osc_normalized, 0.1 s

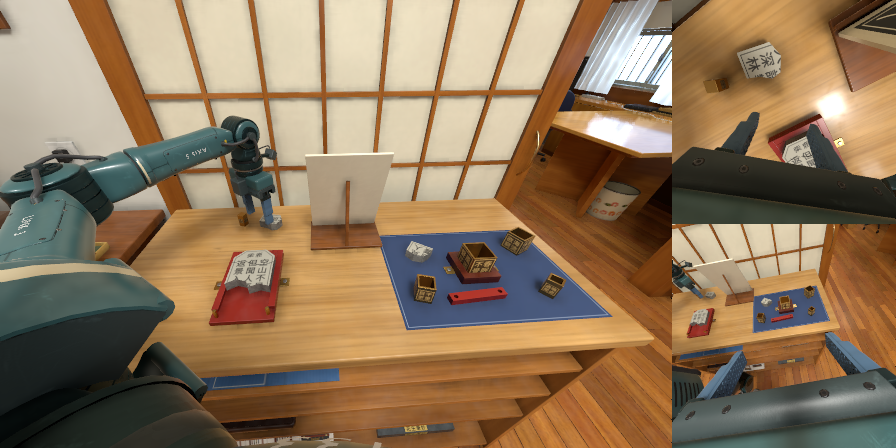R 286 -255 398, 64 44 -63, 61 -79 7, 110. L 453 503 100, 1 -1 -100, -11 -99 1, 67. Base. Head 32 36. Camera 103 46 464, 68 43 -59, 53 -85 0

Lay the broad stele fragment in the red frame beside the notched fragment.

[0.000, 0.000, 0.000, 0.000, 0.000, 0.000, -1.00, 0.041, 0.020, 0.005, 0.005, -0.001, -0.111, -0.22, 0.000, 0.000, 0.000, 0.000, 0.000]
